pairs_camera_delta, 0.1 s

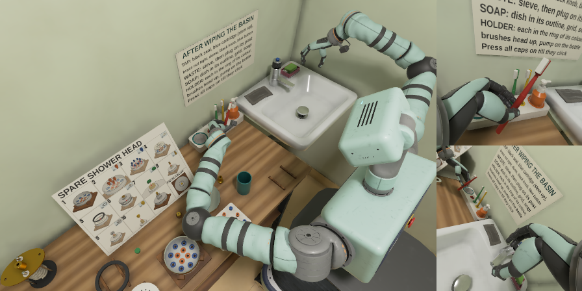R 378 -334 1054, 3 60 80, -89 -34 29, 52, tips 12 7 105, 17 71 106, 3 71 105. L 25 -84 1092, 54 -10 84, 76 48 -43, 7, tips 13 -30 104, 20 -49 105, 6 -49 105. Base. Camera 968, -4 -60 -80

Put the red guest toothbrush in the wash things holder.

R: position x=+0 y=+0 z=+0 grip=+1 thumb thumb_x=+1 thumb_y=+0 thumb_z=+0 index index_x=+0 index_y=+0 index_z=+0 middle middle_x=+0 middle_y=+0 middle_z=+0 | L: position x=-30 y=-22 z=+12 rotation rx=+9.6 ry=+3.2 rz=-5.9 grip=-7 thumb thumb_x=+1 thumb_y=-10 thumb_z=-3 index index_x=-1 index_y=+6 index_z=-2 middle middle_x=+0 middle_y=+4 middle_z=-2 | base forward=+0 left=+0 turn_left=+0.0
